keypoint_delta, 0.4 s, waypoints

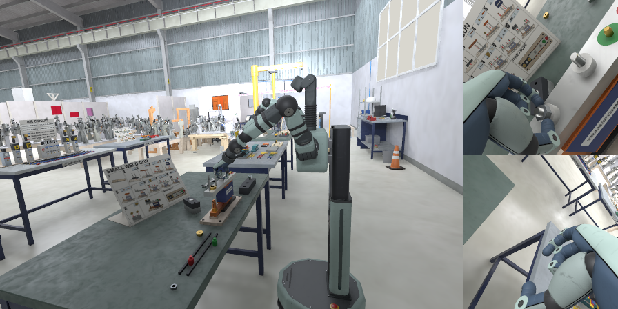R 132 203 1910, 0 100 0, -87 0 49, 26, tips 13 13 91, 13 66 91, 5 37 62, -8 34 55. L -73 355 1180, -1 100 0, 88 1 -47, 10, tips 12 -24 91, 15 -54 92, 5 -38 53, -9 -36 47. Base. Camera 518, -1 19 98, 100 6 0

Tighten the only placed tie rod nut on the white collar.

R500500501504501498496501502t500500500i500500500m500500500r500500500 L501500501504501500495501502t500502500i500499500m500501501r500500500 B500500500
